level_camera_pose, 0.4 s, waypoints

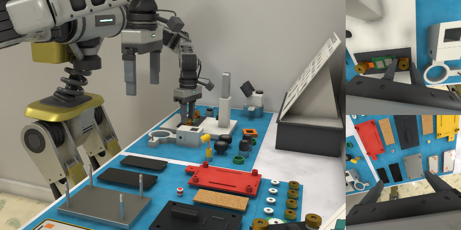R -63 174 796, 0 100 0, -36 0 -93, 110. L 58 414 1294, 0 100 0, -64 0 -77, 34. Base. Camera 1211, 0 30 96, 100 -1 0
R484544449500600500464500407110 L515603574500600500436500423034 B500500500

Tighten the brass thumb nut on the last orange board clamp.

L515604573500600500528500404034
